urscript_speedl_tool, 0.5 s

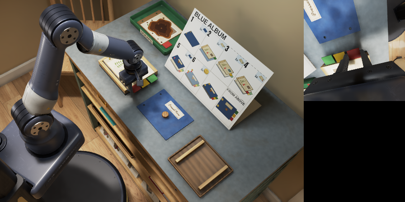R -80 1145 797, 1 100 0, -80 1 -60, 37. Base. Camera 1196, -1 84 53, 100 1 0

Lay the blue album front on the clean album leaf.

speedl(in_tool([0.001, -0.002, 0.000, 0.00, 0.00, 0.00]), a=5)
rq_move(134)
set_base([0.000, 0.000, 0.000])
